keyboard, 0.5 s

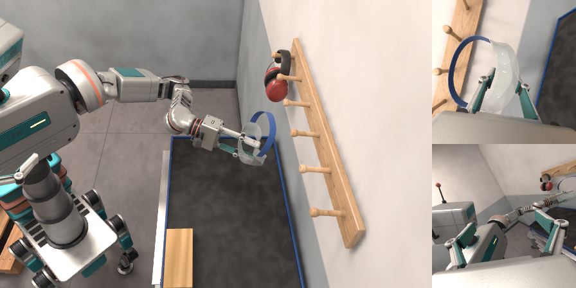R -435 571 513, 35 7 93, 89 30 -36, 144. L 149 858 750, 93 16 -33, -19 98 -6, 47. Camera 1133, 3 74 67, 100 -4 0

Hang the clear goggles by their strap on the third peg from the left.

L> d26 r53 w23 i3 e1 l14 x9
